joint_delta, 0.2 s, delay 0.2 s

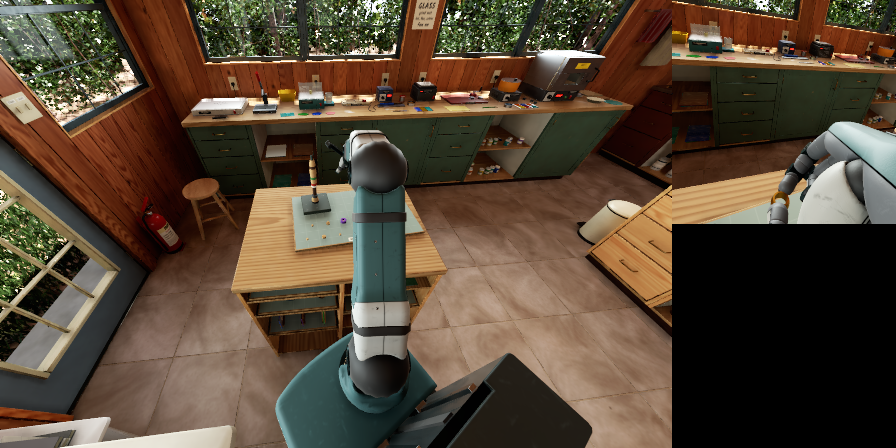R joints 32 33 85 15 46, 678 -348 215, 48 21 -85, 39 -92 0, 4, tips 18 32 106, 19 58 108, 7 44 67. Torso joints 649. Base. Camera 7 128 723, 58 -39 -71, -56 -83 0

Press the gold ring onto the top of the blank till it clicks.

R436500402598500496t500503498i501494497m500501497 B500500500
